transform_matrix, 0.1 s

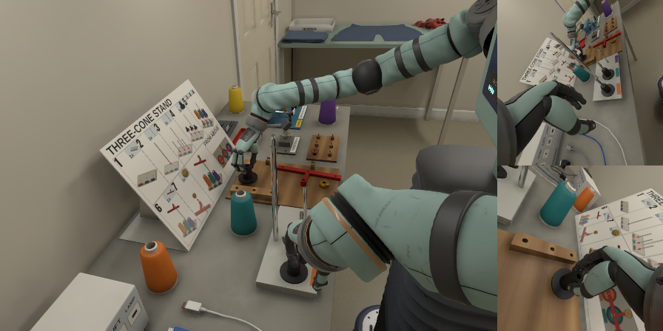R 594 -112 57, 0 0 -100, 56 83 0, 18, tips 12 24 105, 20 55 106, 5 54 105. L 359 321 202, -1 0 -100, -66 75 0, 32, tips 13 -17 105, 20 -62 106, 5 -62 105. Base. Camera 325 627 587, 28 -78 -55, -95 -29 -7
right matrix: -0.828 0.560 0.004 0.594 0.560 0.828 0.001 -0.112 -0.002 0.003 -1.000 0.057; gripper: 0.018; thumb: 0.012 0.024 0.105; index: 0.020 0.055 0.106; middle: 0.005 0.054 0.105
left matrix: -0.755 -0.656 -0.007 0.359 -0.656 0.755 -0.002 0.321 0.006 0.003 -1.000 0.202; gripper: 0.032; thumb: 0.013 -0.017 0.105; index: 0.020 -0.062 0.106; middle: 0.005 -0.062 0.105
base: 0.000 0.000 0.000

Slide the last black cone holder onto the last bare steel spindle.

right matrix: -0.829 0.560 0.003 0.573 0.560 0.829 0.001 -0.099 -0.001 0.003 -1.000 0.079; gripper: 0.004; thumb: 0.014 0.035 0.101; index: 0.019 0.046 0.104; middle: 0.005 0.050 0.103
left matrix: -0.755 -0.656 -0.006 0.358 -0.656 0.755 -0.001 0.321 0.006 0.003 -1.000 0.202; index: 0.020 -0.063 0.105
